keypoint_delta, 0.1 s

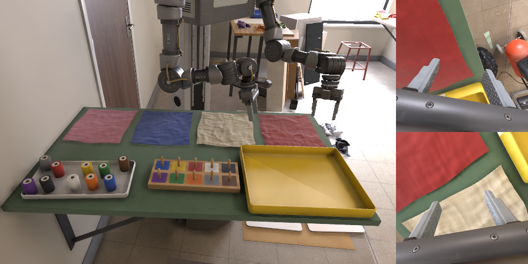R 247 568 993, 23 95 -19, -39 -9 -92, 73. L 549 566 990, -1 97 -25, 79 -14 -59, 73. Base. Camera 664, 1 55 83, 100 -1 0

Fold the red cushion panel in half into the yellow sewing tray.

R516501500493501499507500504 L496501499479501495506500512 B500500500
